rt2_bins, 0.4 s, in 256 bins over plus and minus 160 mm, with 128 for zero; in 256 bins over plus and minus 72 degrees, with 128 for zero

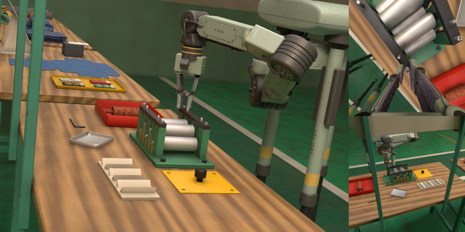R 498 -31 132, 0 0 -100, 79 -61 0, 14. Base. Camera 1220 1562 474, -39 -90 -22, -92 37 13

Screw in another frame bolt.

0 128 127 128 128 128 197 225 128 128 128
